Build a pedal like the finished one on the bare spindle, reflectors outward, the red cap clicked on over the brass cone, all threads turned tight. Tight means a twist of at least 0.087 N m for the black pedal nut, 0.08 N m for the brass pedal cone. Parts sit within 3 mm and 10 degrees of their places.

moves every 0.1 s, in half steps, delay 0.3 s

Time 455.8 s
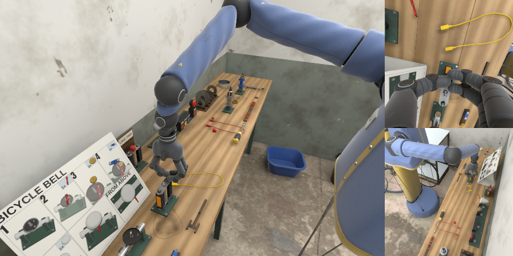C533 R480659407500600500597500476000t500492656i515506658m485508658e541521481

R494498496502412500500t500495501m500506501e492468474
R494498496502404500500m500502501
R494498496500404500500t500504501i500497501m500495500
R496498496500404500500m500495500e494468472
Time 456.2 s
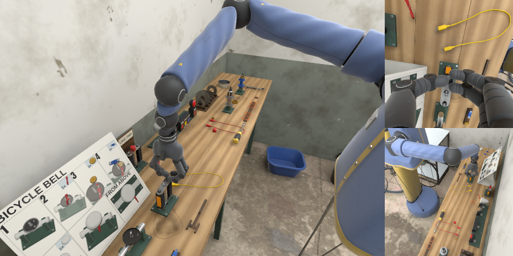C533 R480659407500600500598500478001t500488658i515510659m485512660e541521481

R498498496500422500500i500496501m500494500
R502498496500490500500t500499500i500499500m500499499
R506500500500564500500t500501499i500499499m500497498
R508500503500594500500t500503498i500498498m500496497e504540528
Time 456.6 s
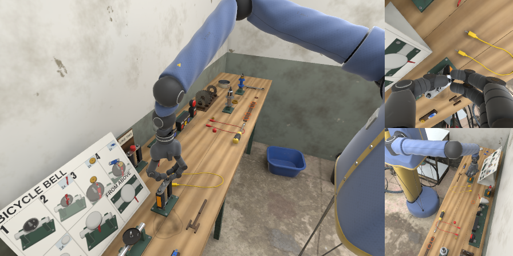C533 R478659407500600500587500550000t500488658i515511660m485512660e540512474

R508498500500598500500t500505497i500497498m500495497e504538526
R508498496500598500500e504540526
R506498494500596500500i500498499m500496498e501540520
R506498496502572500500t500501500
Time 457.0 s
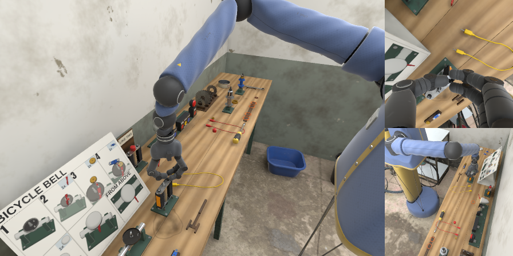C533 R479659407500600500597500524000t500489658i515509659m485511660e541515477

R502498496502532500500t500497501i500502500m500502500
R500498498500484500500t500493502i500506501m500505501
R496498498500438500500t500492503i500507502m500506502
R496498498500412500500t500493503e495470478
